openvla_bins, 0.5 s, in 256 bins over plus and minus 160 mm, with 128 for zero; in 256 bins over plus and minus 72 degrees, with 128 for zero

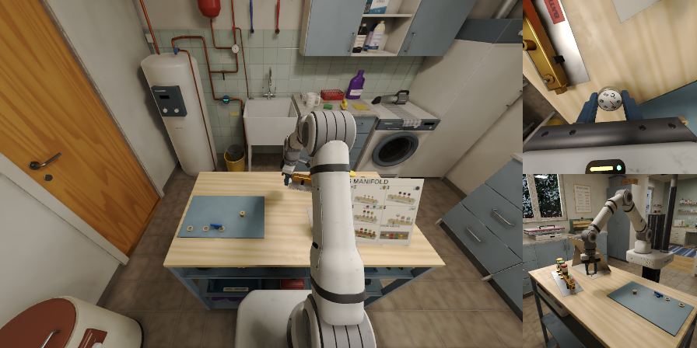R 138 34 906, -1 74 67, -40 61 -68, 40. Base. Head 0 42. Camera 753, 0 -74 -67

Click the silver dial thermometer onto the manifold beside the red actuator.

208 90 158 128 167 163 70 128 128 128 128 128
